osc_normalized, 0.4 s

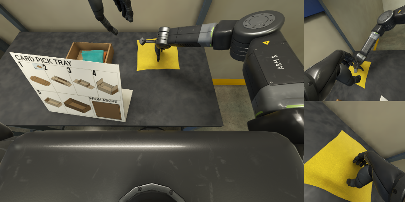R 605 -36 40, -1 -1 -100, 100 5 -1, 59, tips 15 10 125, 21 84 126, 4 84 125, -13 85 121, -28 87 109. L 403 94 361, 4 -31 -95, -65 71 -26, 44, tips 15 -18 124, 21 -76 126, 4 -76 125, -13 -77 121, -27 -79 110. Base. Head 0 66. Camera 61 2 574, 39 0 -92, 0 -100 0

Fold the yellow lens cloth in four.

[0.008, 0.010, -0.077, 0.000, 0.000, 0.000, -0.24, 0.000, 0.000, 0.000, 0.000, 0.000, 0.000, 0.000, 0.000, 0.000, 0.000, 0.000, 0.000, 0.000, 0.000, 0.000, -0.002, -0.003, 0.001, 0.000, 0.000, 0.000, 0.09, 0.000, 0.000, 0.000, 0.000, 0.000, 0.000, 0.000, 0.000, 0.000, 0.000, 0.000, 0.000, 0.000, 0.000, 0.000, 0.000, 0.000, 0.000, 0.000, 0.000]
